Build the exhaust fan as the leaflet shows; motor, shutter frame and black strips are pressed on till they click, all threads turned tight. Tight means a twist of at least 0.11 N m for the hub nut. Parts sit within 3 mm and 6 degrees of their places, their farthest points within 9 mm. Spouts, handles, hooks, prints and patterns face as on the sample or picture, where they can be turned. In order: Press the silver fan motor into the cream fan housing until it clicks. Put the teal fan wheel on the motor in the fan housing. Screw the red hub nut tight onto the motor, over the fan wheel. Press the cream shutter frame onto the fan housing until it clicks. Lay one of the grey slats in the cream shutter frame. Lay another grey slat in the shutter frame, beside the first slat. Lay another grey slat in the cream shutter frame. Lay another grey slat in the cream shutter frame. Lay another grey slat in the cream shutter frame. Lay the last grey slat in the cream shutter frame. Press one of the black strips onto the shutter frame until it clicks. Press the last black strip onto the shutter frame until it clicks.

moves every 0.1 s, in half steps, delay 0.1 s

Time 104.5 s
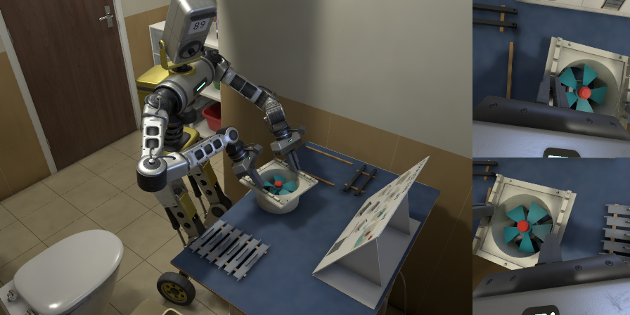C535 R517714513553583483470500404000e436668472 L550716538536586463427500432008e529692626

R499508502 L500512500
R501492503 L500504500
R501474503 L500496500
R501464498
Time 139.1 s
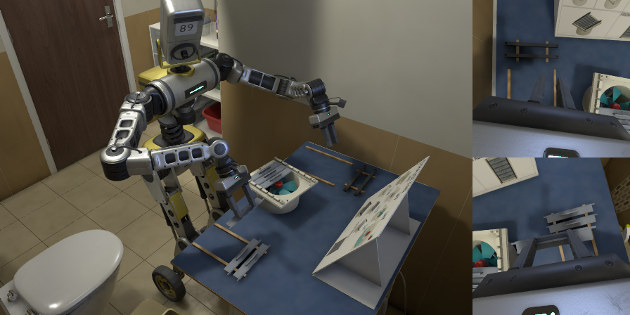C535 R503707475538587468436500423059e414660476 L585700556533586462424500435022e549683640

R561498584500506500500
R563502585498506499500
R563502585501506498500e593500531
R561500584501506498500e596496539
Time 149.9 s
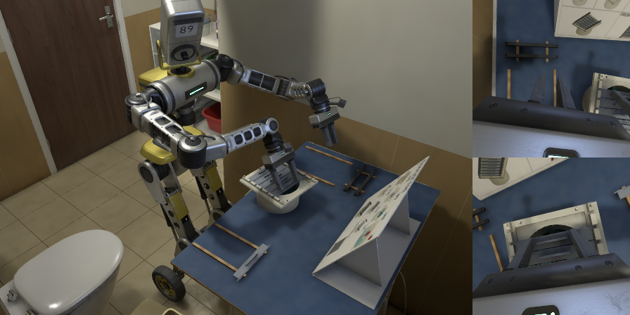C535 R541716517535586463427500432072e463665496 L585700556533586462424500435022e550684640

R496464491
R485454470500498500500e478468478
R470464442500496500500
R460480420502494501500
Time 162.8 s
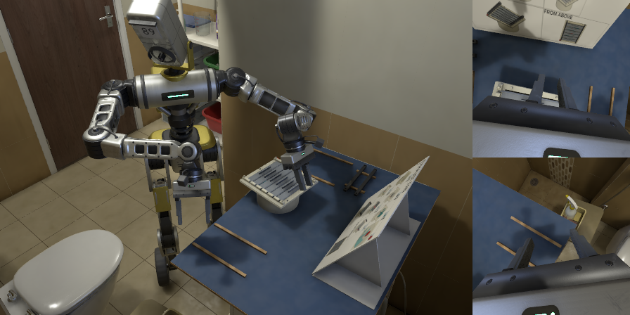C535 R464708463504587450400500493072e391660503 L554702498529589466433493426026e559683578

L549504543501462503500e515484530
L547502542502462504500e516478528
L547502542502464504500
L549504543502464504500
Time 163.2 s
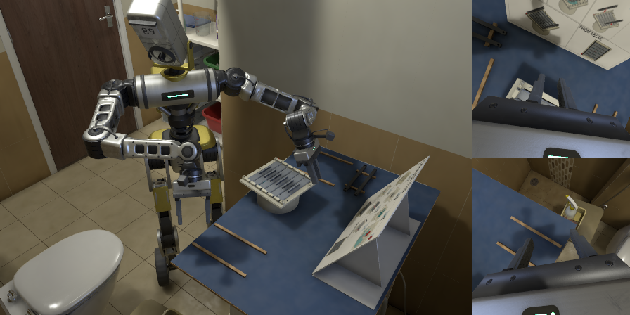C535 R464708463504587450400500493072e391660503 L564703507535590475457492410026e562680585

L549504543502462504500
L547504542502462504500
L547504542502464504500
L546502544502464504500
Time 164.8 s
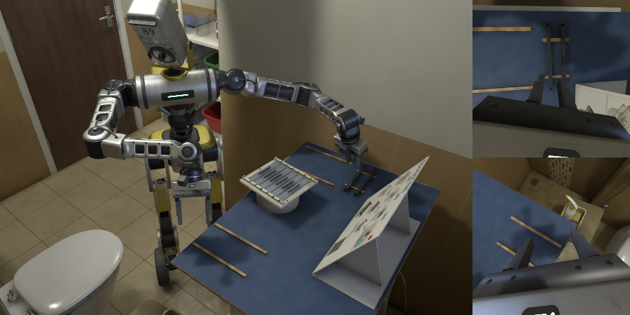C535 R464708463504587450400500493072e391660503 L605715546526595519563498423026e566672602

L537570536501470503500
L527558528502476501500
L517536515502486501500
L505516503
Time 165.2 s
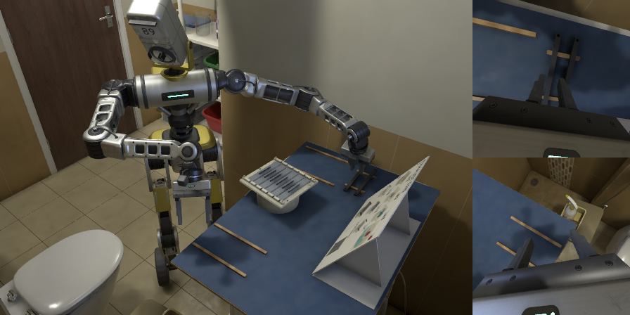C535 R464708463504587450400500493072e391660503 L612729553519595525579500438026e565676602

L500504500
L500502500
hold
hold
hold
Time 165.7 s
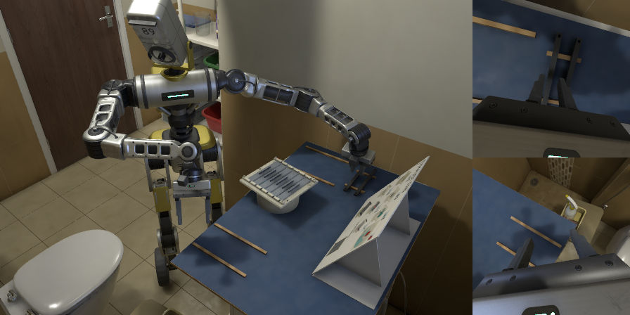C535 R464708463504587450400500493072e391660503 L612730553519595525579500439026e565677601

L500520500498498499500
L499538502
L499536502
L498522499
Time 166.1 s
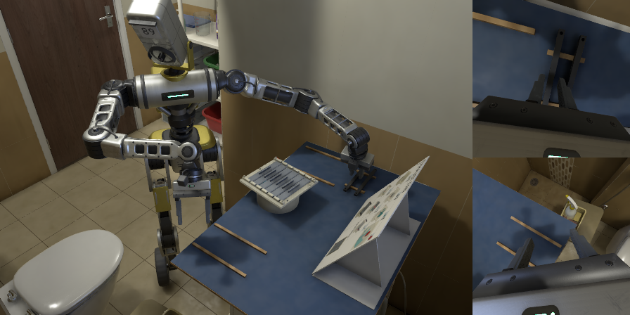C535 R464708463504587450400500493072e391660503 L612735553519595524579500439026e565678602

L498510499
hold
L502500501
hold
L500500500500500500474
hold
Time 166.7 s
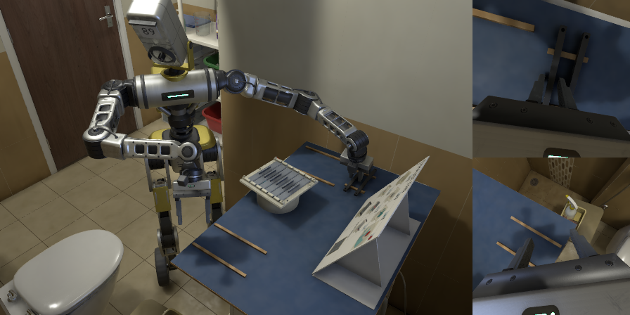C535 R464708463504587450400500493072e391660503 L612737553519595524579500439026e564679601

hold
hold
L500496500
L500472500
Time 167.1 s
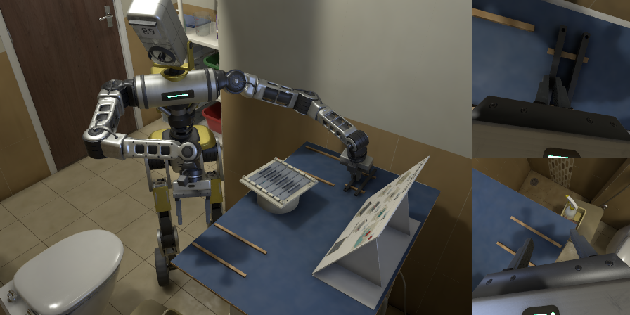C535 R464708463504587450400500493072e391660503 L612737553519595524579500439010e564679601

L498442499
L489420495500506500500
L477410491500512500500
L463410484500520500500
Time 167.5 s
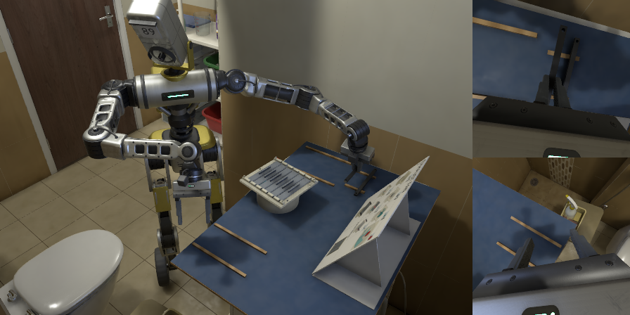C535 R464708463503587450400500493072e391660503 L610724552520595523577499437010e565675603

L452416478500526500500
L443434475502530501500
L436454471502534501500
L433474468502536501500
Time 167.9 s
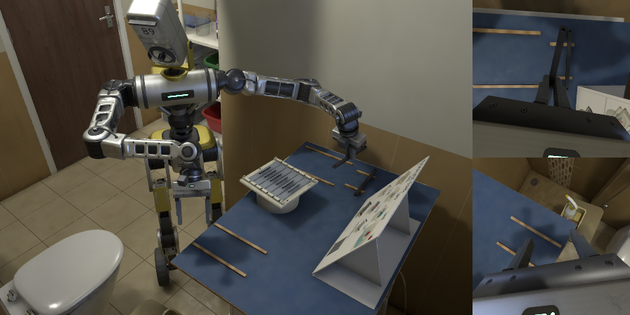C535 R464708463503587450400500493072e391660503 L599707547525595519563499422010e567669605

L433486468500534500500e501494498
L433496468499534502500
L433500468499536502500
L433502468500536500500e499506486
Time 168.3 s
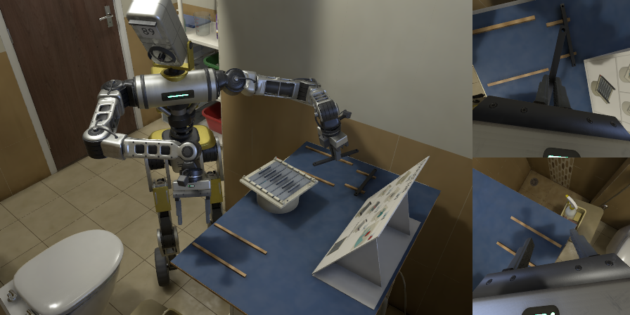C535 R464708463503587450400500493072e391660503 L586704541529595513543499410010e567668604

L433500468500534500500e500502481
L433500468502534501500e499504478
L432502470502536501500e498506473
L430502469500536500500e498506473
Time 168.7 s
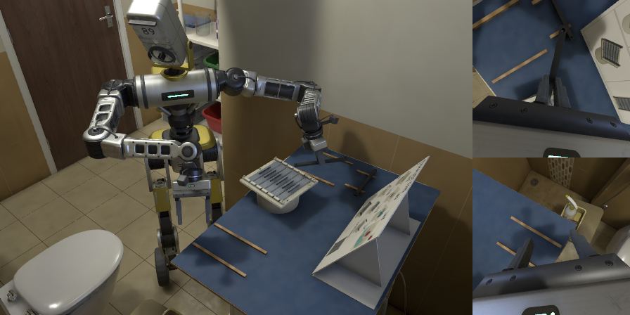C535 R464707463504587450400500493072e391660503 L569705533531595505514500401010e567670600

L431500467499534502500e499500471
L431500467499534502500e496502465
L431500467500536500500e496504465
L430500469500536500500e493498458
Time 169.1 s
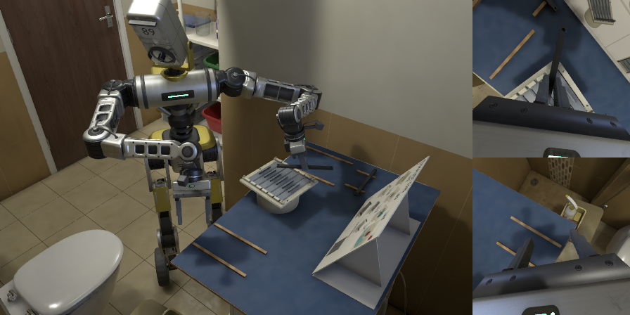C535 R464708463503587450400500493072e391660503 L554705527531595496487500401010e566671593

L430500469500534500500e494492459
L431502467500534500500e494488459
L431500467501536503500e491490457
L430500469501536503500e488494455
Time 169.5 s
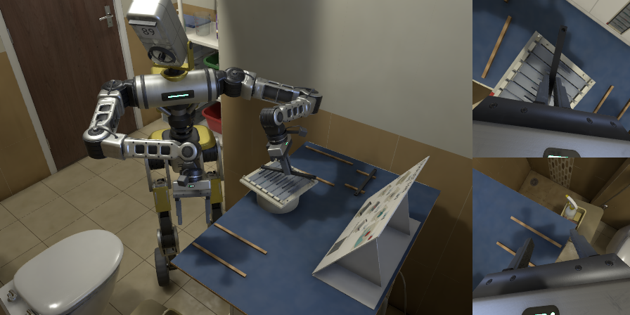C535 R464708463503587450400500493072e391660503 L541705520530595489464500407010e564669584

L432502470500534500500e486496454
L432504470500534500500
L435508472500534500500
L452520478500530500500
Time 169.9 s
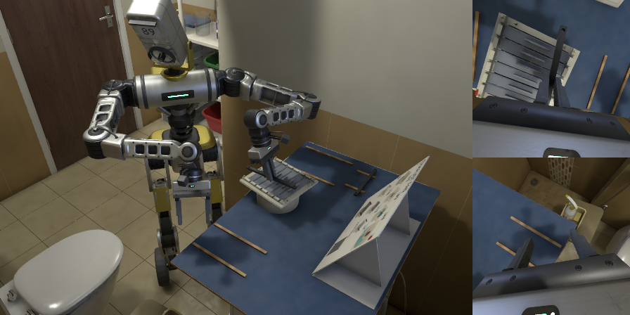C535 R464708463503587450400500493072e391660503 L523706513525595481438501421010e561669574

L471530487500524500500
L487526494499514502500
L497514498
L502506501
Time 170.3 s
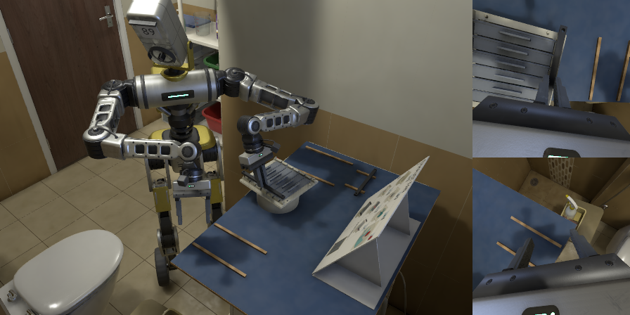C535 R464708463504587450400500493072e391660503 L518711510521595477427500432010e559671570

hold
L500502500
hold
hold
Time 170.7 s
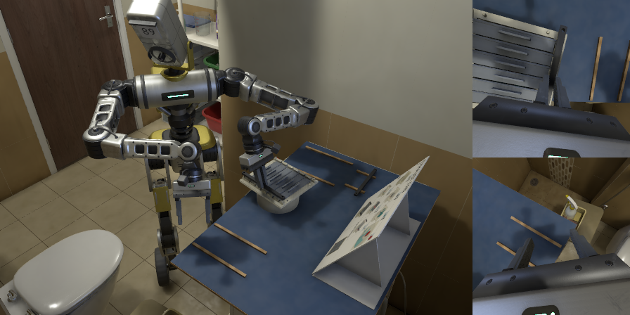C535 R464708463504587450400500493072e391660503 L518711510521595477427500431010e559672570

hold
L502506501
L501512503
L501516503
L502516501
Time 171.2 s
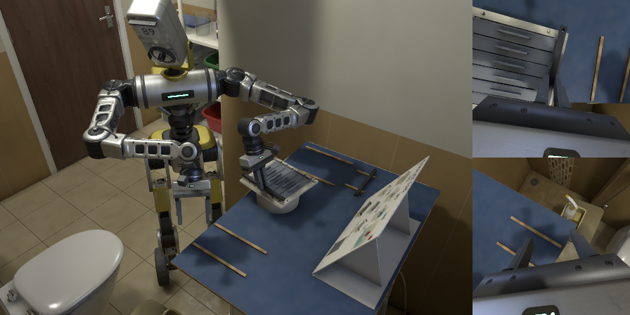C535 R464708463504587450400500493072e391660503 L518713511521595477427500431010e559672571

L502520501
L502522501
L502532501
L503542502
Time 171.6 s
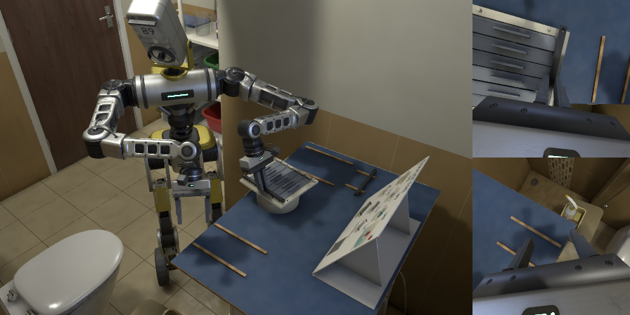C535 R463707463504587450400500493072e391660503 L518715511521595476427499431010e559673572

L503542502
L503540502
L502526501
L502512501
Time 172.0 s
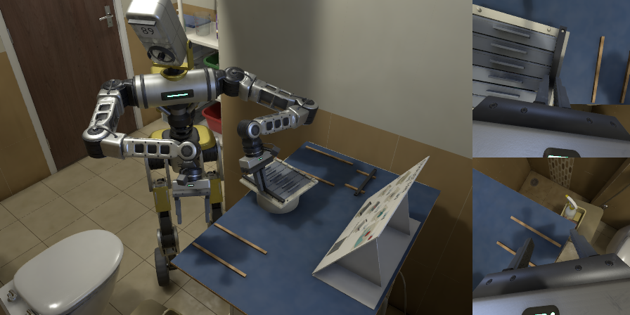C535 R463707463504587450400500493072e391660503 L518715511522594475427499431010e559673572

L500502500
L500492500
L500490500
hold
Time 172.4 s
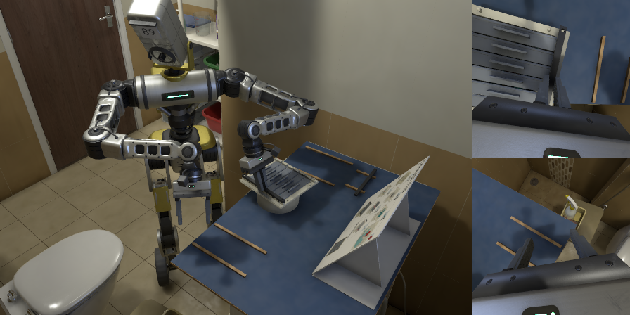C535 R464708463503587450400500493072e391660503 L518715511522595476427500431010e559673572

hold
L498494499503500499500
hold
hold
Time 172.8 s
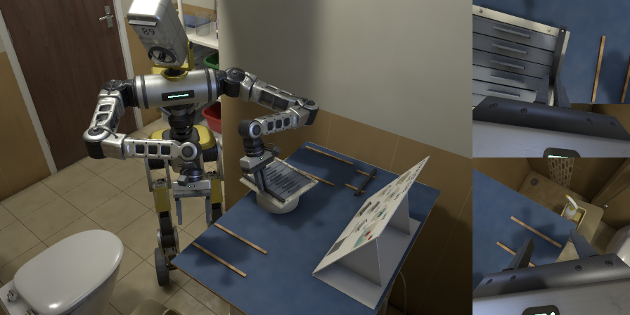C535 R464708463503587450400500493072e391660503 L518714511521595477427500431010e559673572

hold
L499500502
L499504502
hold
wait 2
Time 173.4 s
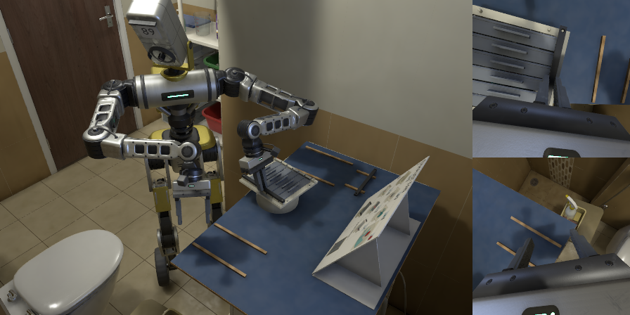C535 R464708463504587450400500493072e391660503 L518715511522595477427500431010e559673571

L502502501502500501515
hold
hold
hold
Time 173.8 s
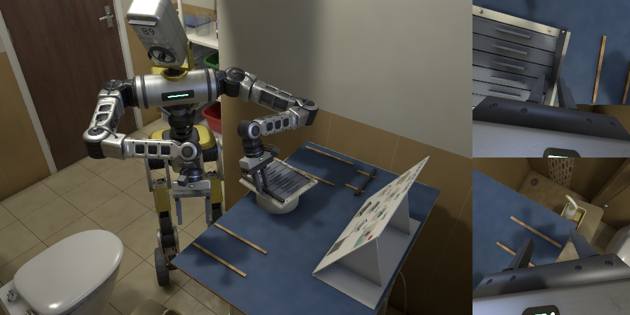C535 R464708463504587450400500493072e391660503 L518715511522595478427501431025e559673571

L503486502
L511460505500496500500
L529454510500486500500
L552470518500474500500
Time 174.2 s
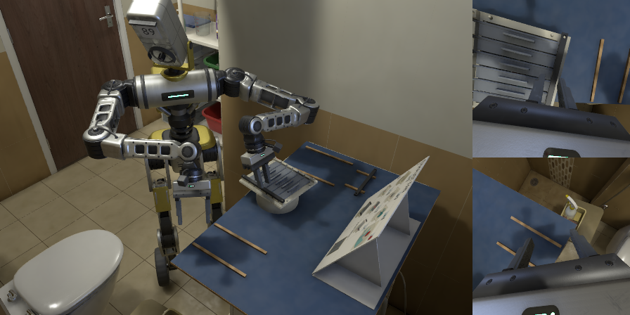C535 R464708463504587450400500493072e391660503 L520709511522595478429500429025e559672571

L571486522500466500500
L578496526500464500500
L575500527500464500500
L575500527500464500500
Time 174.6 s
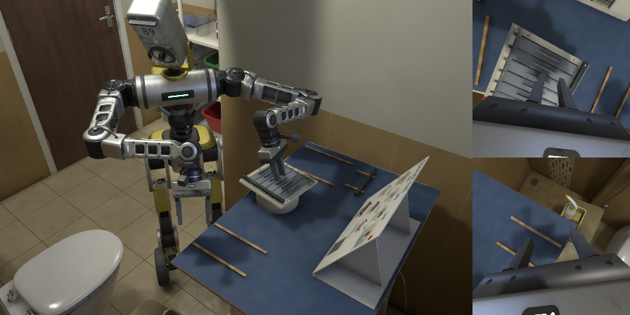C535 R464708463504587450400500493072e391660503 L535707517527595484449500414025e563669580

L576500525500464500500
L574498524500464500500
L573498526500464500500
L573498526500464500500
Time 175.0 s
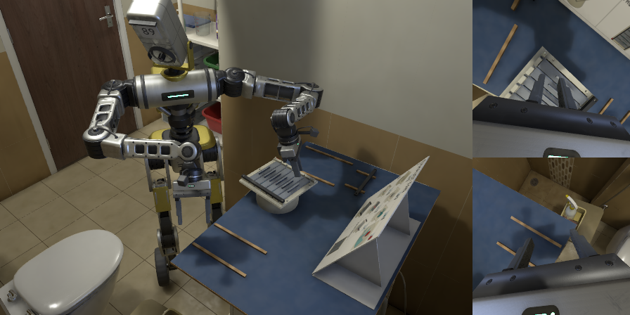C535 R464708463504587450400500493072e391660503 L550706521529595491471500404025e566666590

L573500526500464500500
L573500526500464500500
L573498526501466498500
L573498526501466498500
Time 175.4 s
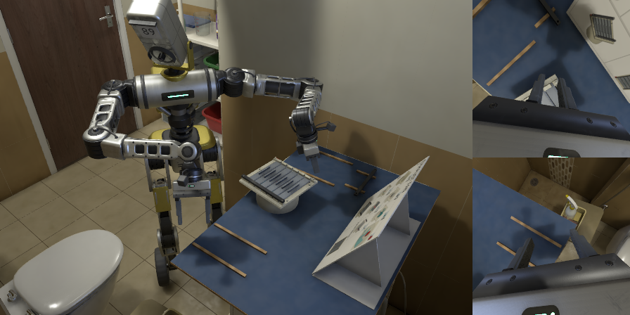C535 R464708463504587450400500493072e391660503 L568706528530595501502500400025e567664597

L573498526500464500500
L573500526500464500500
L573500526499464497500
L573500526499464497500
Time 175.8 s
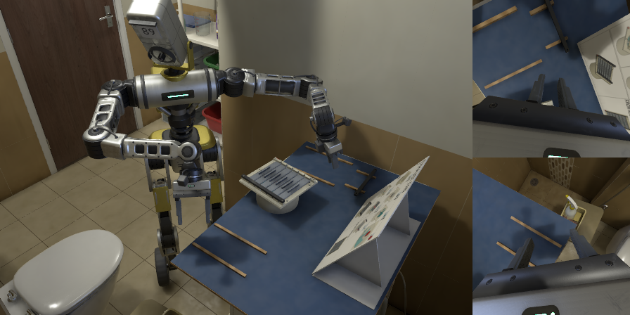C535 R464708463504587450400500493072e391660503 L584706534529595509528500404025e567663600

L571506526500466500500
L572516525500466500500e500496496
L572528525500464500500
L572542525500464500500
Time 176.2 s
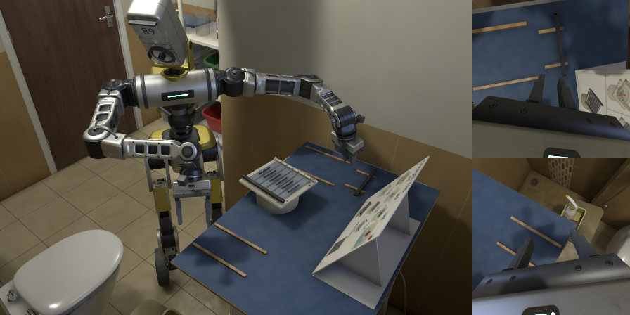C535 R464708463504587450400500493072e391660503 L600708539526595516553500415025e567662600

L569560525501466498500
L565570523499468497500
L557570518498472499500
L547562515500478500500
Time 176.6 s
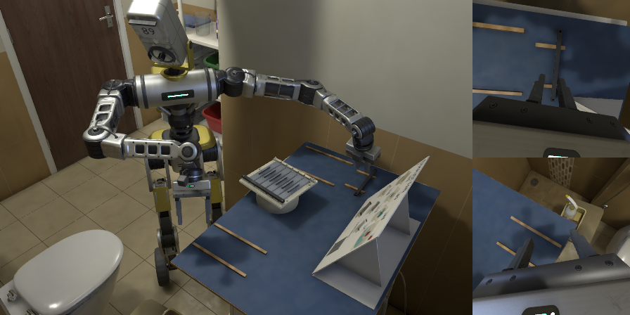C535 R464708463504587450400500493072e391660503 L613720544521595522571500430025e567665595

L532546510501484498500
L514524504
L503510499
hold
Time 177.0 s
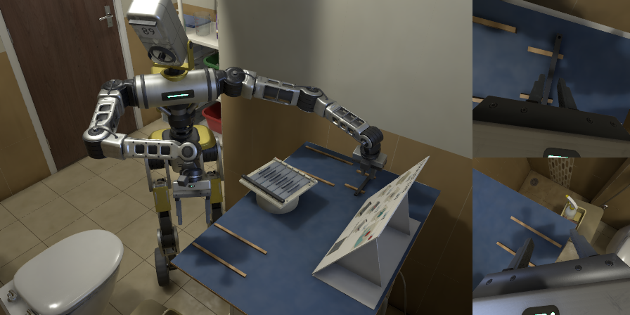C535 R464708463504587450400500493072e391660503 L621730547519595525579500439025e565669589

L498502499
hold
hold
L500520500
L498540499
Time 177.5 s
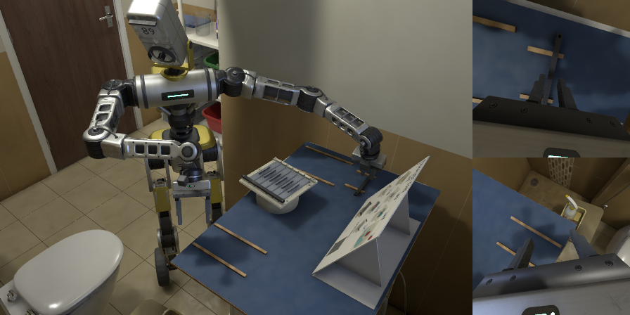C535 R464708463504587450400500493072e391660503 L620730547519595525579500439025e565669589

L498538499
L500522500
L500510500
hold
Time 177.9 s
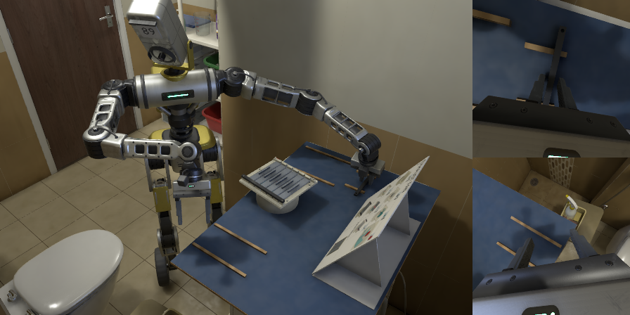C535 R464708463504587450400500493072e391660503 L620737547519595525579500439025e565672588

hold
hold
L500500500500500500474
hold
hold
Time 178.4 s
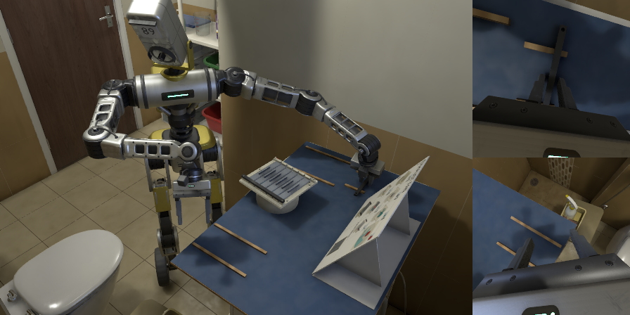C535 R464708463504587450400500493072e391660503 L620738546519595525579500439020e565672588

hold
L500482500
L500454500
L493428500500506500500
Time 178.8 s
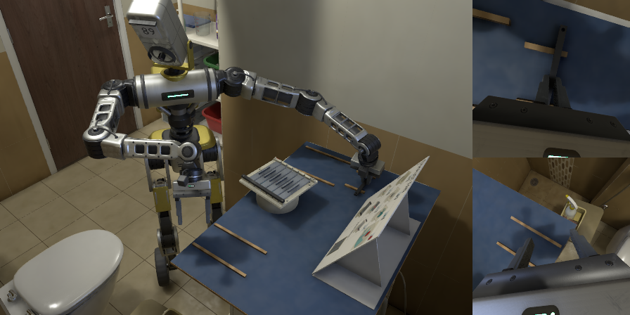C535 R464708463503587450400500493072e391660503 L620736546519595525579500439010e565672588

L478414498500516500500
L464414497499524502500
L455420496499532502500
L450434498500536500500
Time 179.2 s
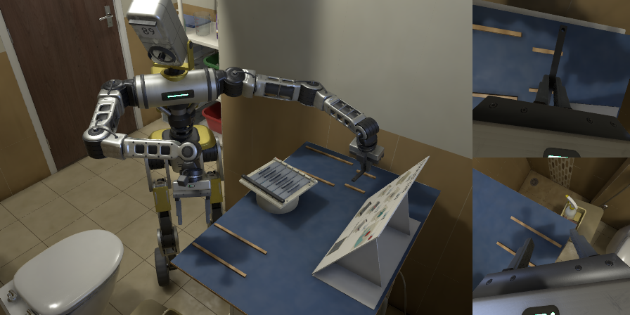C535 R464708463503587450400500493072e391660503 L616719546522595522572499431010e567665596

L448450497502536501500
L448464494502536501500
L448476494500536500500
L447484496499538502500
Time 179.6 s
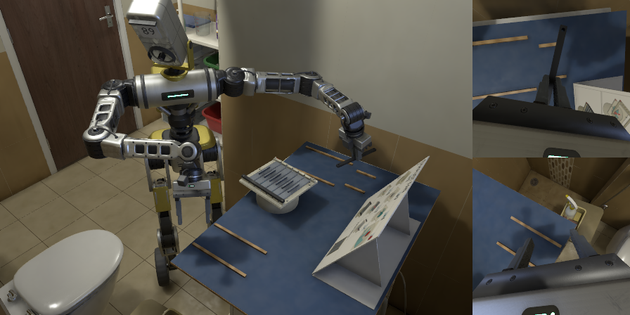C535 R464708463503587450400500493072e391660503 L605707545527595516550500414010e568660605

L447492496501538503500
L445496495502536501500
L446500493500536500500
L447500496500536500500
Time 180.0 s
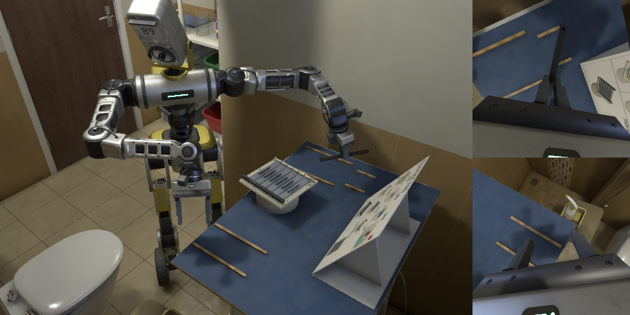C535 R464708463503587450400500493072e391660503 L593705544530595508524500403010e567658611

L447500496499536502500
L445500495499536502500
L446500493500536500500
L445500495500536500500
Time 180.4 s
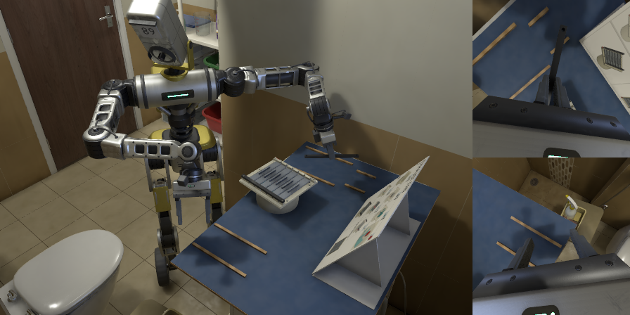C535 R464708463504587450400500493072e391660503 L581705543531595498496499400010e566655616

L445502495502538501500
L445502495502538501500
L445500495500536500500
L445500495500536500500
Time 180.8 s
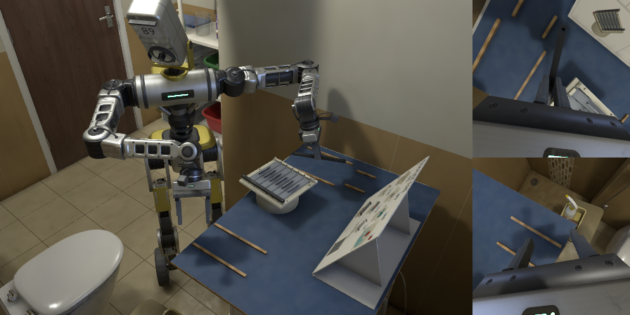C535 R464708463504587450400500493072e391660503 L569705542530595490468500405010e566654618

L445500495499536502500
L443502494499536502500
L445504495500536500500
L454514495500534500500
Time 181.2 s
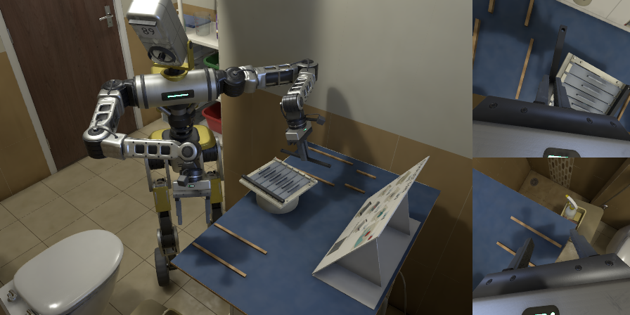C535 R464708463503587450400500493072e391660503 L556705540526595482444500417010e566654618

L469528497500530500500
L482530499500520500500
L493520500
L498508499
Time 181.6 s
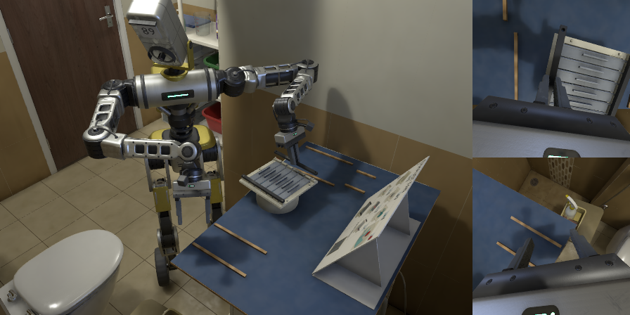C535 R464708463504587450400500493072e391660503 L549710540522595478427500431010e566654618

L500504500
hold
hold
hold
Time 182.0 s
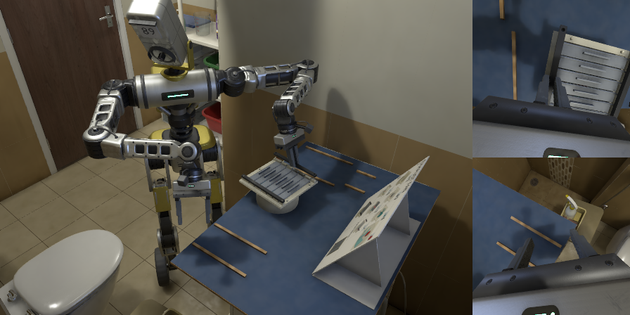C535 R464708463504587450400500493072e391660503 L549711540521595477427500432010e566654618

hold
L500508500
L499516497502500501500
L499518497
L500518500
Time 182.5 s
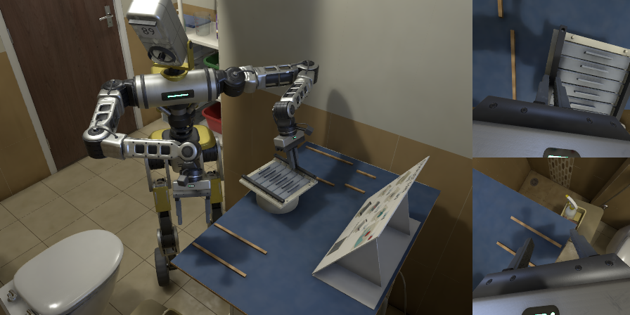C535 R464708463504587450400500493072e391660503 L549713539521595478427500432010e566655617

L500522500
L499524497499500502500
L498530499
L497540498
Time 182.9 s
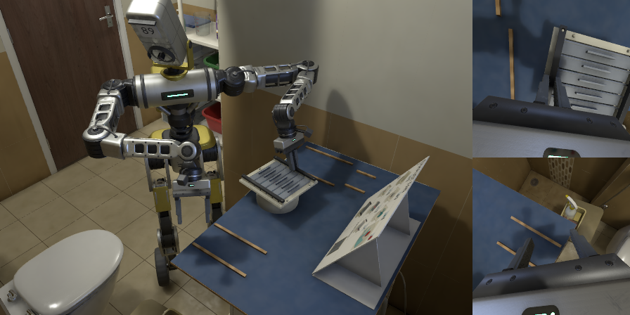C535 R463707463504587450400500493072e391660503 L548715539521595477427500432010e566655617

L497542498
L498540499
L498528499
L500514500
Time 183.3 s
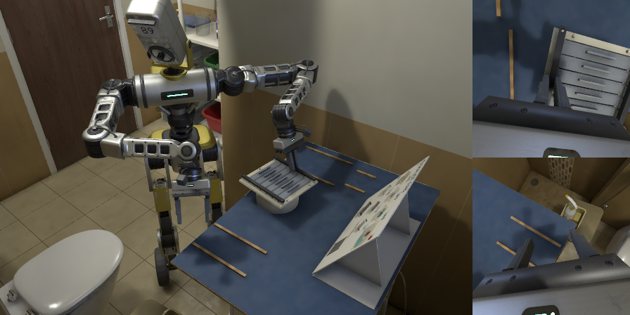C535 R463708463504587450400500493072e391660503 L548715539523594476427500432010e566655617

L500502500
L500492500
L500490500
hold
